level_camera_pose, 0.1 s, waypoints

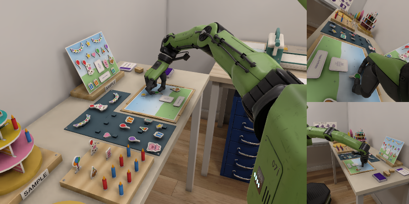R 8 522 956, -1 100 -3, -78 -2 -62, 8, tips 18 30 107, 18 62 108, 7 45 65, -10 42 57. Base. Camera 522, 0 51 86, 100 1 0
R502631489499600497422498438008t500500500i500500500m500500500r500500500 B500500500

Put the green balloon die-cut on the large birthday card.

R502631489499600496422497438000t500502498i500496498r500499501
